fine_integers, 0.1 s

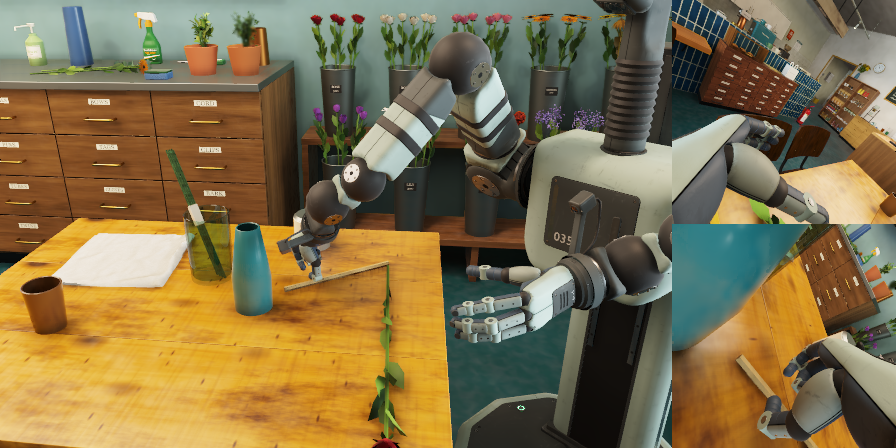R 422 -362 722, -9 2 -100, -22 -98 0, 16, tips 14 19 90, 14 59 91, 5 37 63, -8 34 56. L 497 49 892, 49 -86 -14, -87 -50 4, 81, tips 13 10 103, 18 -89 104, 3 -89 105, -11 -90 102. Camera 986 408 1232, -58 -71 -39, -77 64 -2
42177,-36208,72177,-31069,3456,1437,1606,1363,1933,9030,1399,5946,9110,528,3652,6289,-814,3352,5577,49702,4896,89238,17146,-9521,14511,8060,1260,1026,10333,1775,-8897,10428,334,-8946,10526,-1057,-9014,10208

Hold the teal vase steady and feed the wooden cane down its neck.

42196,-36257,71733,-31054,3420,1435,1157,1463,2333,8930,1499,5546,9010,528,3652,6089,-814,3352,5377,49692,4882,89244,17144,-9536,14521,8060,1260,1026,10333,1776,-8897,10428,333,-8946,10527,-1057,-9014,10208
